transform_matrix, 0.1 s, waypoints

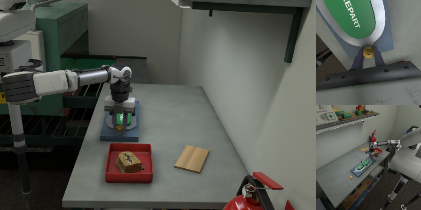R 613 -84 51, 0 0 -100, 99 -12 0, 29. Base. Camera 686 -1203 607, 6 92 -38, 100 -4 5
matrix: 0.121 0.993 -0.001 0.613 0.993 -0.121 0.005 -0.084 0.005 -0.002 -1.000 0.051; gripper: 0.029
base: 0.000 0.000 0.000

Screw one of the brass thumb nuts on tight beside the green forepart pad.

matrix: 0.115 0.993 -0.011 0.614 0.993 -0.115 0.000 -0.086 -0.001 -0.011 -1.000 0.049; gripper: 0.040
